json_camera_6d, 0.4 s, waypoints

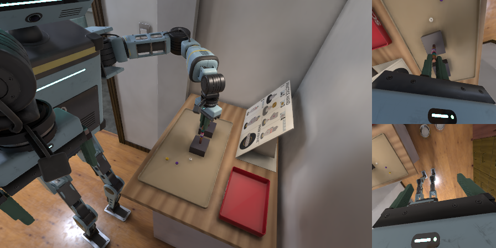R -210 102 320, -9 74 67, -46 56 -69, 110. L 78 7 830, -10 75 66, -62 -56 55, 11. Base. Camera 710, 9 -74 -66
{"right": {"position": [-0.210, 0.102, 0.320], "rotation": [0.882, 0.371, -0.291, -0.462, 0.560, -0.687], "gripper": 0.110}, "left": {"position": [0.078, 0.007, 0.830], "rotation": [-0.778, 0.357, -0.517, -0.621, -0.563, 0.546], "gripper": 0.011}, "base": [0.000, 0.000, 0.000]}

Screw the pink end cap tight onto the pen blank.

{"right": {"position": [-0.209, 0.102, 0.320], "rotation": [0.882, 0.371, -0.291, -0.463, 0.560, -0.687], "gripper": 0.110}, "left": {"position": [0.078, 0.009, 0.832], "rotation": [-0.954, -0.260, 0.150, 0.283, -0.615, 0.736], "gripper": 0.007}, "base": [0.000, 0.000, 0.000]}
